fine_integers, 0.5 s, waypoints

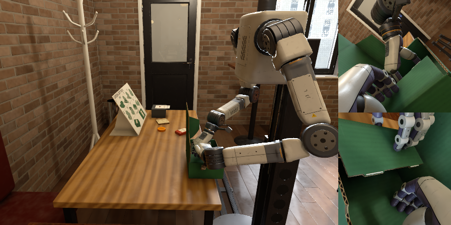R 272 -6 817, -1 0 -100, 79 61 -1, 41, tips 15 19 124, 21 75 124, 4 74 124, -13 77 122, -27 80 109. L 290 119 879, 18 -45 -87, 1 89 -46, 48, tips 14 -15 124, 21 -78 125, 4 -78 125, -12 -77 122, -28 -79 109. Base. Camera 417 993 1413, 2 -94 -33, -100 -2 0
27164,-622,81662,-13831,-28074,69,4103,1517,1851,12378,2096,7522,12434,371,7384,12423,-1297,7747,12151,-2704,7972,10905,28980,11907,87924,-565,28793,-6943,4843,1414,-1465,12397,2102,-7835,12519,414,-7781,12500,-1247,-7683,12181,-2774,-7892,10934,0,0,0

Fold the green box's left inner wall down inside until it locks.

26658,-1259,80066,-13747,-27988,758,4400,1520,1767,12400,2096,7670,12550,380,7591,12491,-1292,7678,12154,-2714,7943,10904,29539,11747,85960,-264,27967,-2386,2982,1540,-2412,12397,2099,-7566,12493,413,-7721,12497,-1248,-7378,12178,-2774,-7550,10932,1,15,1
